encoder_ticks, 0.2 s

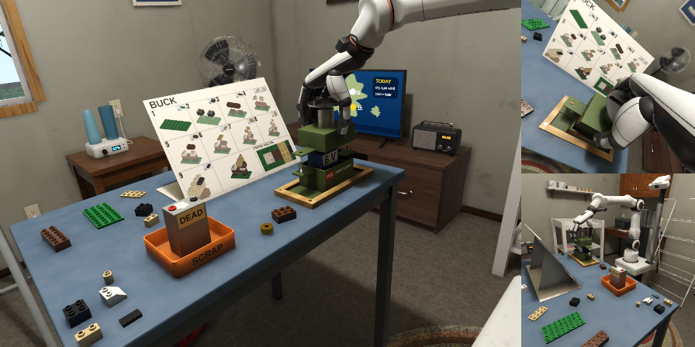R joints 2 -6 99 -15 58 -17, 611 8 164, 1 0 -100, 100 -1 1, 84, tips 21 15 177, 30 120 178, 6 121 178, -17 121 173, -39 118 155. Torso joints 251. Base. Camera 70 690 398, 71 -60 -37, -67 -74 -9
2066,1979,3175,1880,2704,1858,84,21,15,177,30,120,178,6,121,178,-17,121,173,-39,118,155,251,0,0,2048

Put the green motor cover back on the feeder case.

2067,1981,3196,1893,2677,1857,70,21,40,174,30,105,177,6,113,177,-18,118,173,-39,118,155,251,0,0,2048
